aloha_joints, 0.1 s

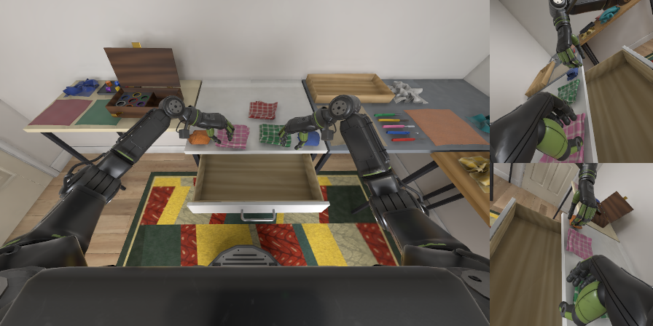R joints 39 31 -24 92 67 -86 -36, 516 -178 881, 0 1 -100, 43 90 1, 36, tips 15 21 124, 21 72 126, 4 72 125, -13 73 121, -28 74 109. L joints 53 31 -49 78 89 -63 -48, 552 84 874, 7 -21 -98, -26 94 -22, 29, tips 15 -25 124, 21 -69 125, 4 -69 125, -13 -68 122, -27 -71 110. Torso joints 400. Base. Head 0 55. Camera 96 -1 1362, 57 0 -82, 0 -100 0
[0.922, 0.538, -0.857, 1.364, 1.557, -1.107, -0.835, 0.30, 0.015, -0.025, 0.124, 0.021, -0.069, 0.125, 0.004, -0.069, 0.125, -0.013, -0.068, 0.122, -0.027, -0.071, 0.110, 0.688, 0.539, -0.414, 1.602, 1.167, -1.508, -0.626, 0.37, 0.015, 0.021, 0.124, 0.021, 0.072, 0.126, 0.004, 0.072, 0.125, -0.013, 0.073, 0.121, -0.028, 0.074, 0.109, 0.400, 0.000, 0.000, 0.000, -0.002, 0.961]

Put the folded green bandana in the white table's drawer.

[0.922, 0.538, -0.857, 1.363, 1.557, -1.107, -0.835, 0.30, 0.015, -0.024, 0.125, 0.021, -0.069, 0.125, 0.004, -0.070, 0.125, -0.013, -0.068, 0.122, -0.027, -0.071, 0.110, 0.753, 0.532, -0.427, 1.479, 1.218, -1.542, -0.754, 0.38, 0.015, 0.021, 0.124, 0.021, 0.072, 0.125, 0.004, 0.072, 0.125, -0.013, 0.073, 0.121, -0.028, 0.075, 0.109, 0.400, 0.000, 0.000, 0.000, -0.004, 0.961]
